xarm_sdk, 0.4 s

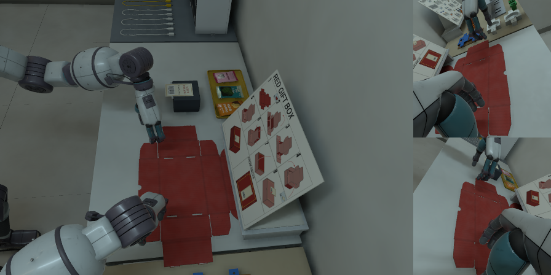R 764 -266 106, -3 -12 -99, 42 90 -13, 65, tips 22 15 153, 30 100 155, 6 101 154. L 766 101 99, -4 13 -99, -43 89 14, 65, tips 22 -15 153, 30 -101 155, 6 -100 155. Base. Camera 816 -627 953, 14 62 -77, 99 -13 8
right.set_servo_cartesian([764.1, -265.8, 106.0, -172.7, 1.3, 154.8])
right.set_gripper_position(466)
right.move_thumb(21.5, 15.1, 153.3)
right.move_index(29.7, 100.3, 154.6)
right.move_middle(5.9, 101.3, 154.3)
left.set_servo_cartesian([765.9, 100.9, 99.5, 172.2, 1.2, -154.6])
left.set_gripper_position(464)
left.move_thumb(21.7, -14.9, 153.4)
left.move_index(29.8, -100.5, 154.8)
left.move_middle(5.9, -100.1, 154.5)
base.move(0.0, 0.0, 0.0)

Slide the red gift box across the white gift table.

right.set_servo_cartesian([828.2, -222.9, 69.5, -170.4, 0.3, 175.6])
right.set_gripper_position(446)
right.move_thumb(21.5, 16.1, 153.3)
right.move_index(29.7, 99.3, 154.6)
right.move_middle(5.8, 99.5, 154.6)
left.set_servo_cartesian([829.5, 78.7, 72.1, 170.2, 0.3, -176.1])
left.set_gripper_position(443)
left.move_thumb(21.7, -16.3, 153.4)
left.move_index(29.8, -99.2, 154.9)
left.move_middle(5.9, -98.9, 154.5)
base.move(0.1, -0.1, 0.0)
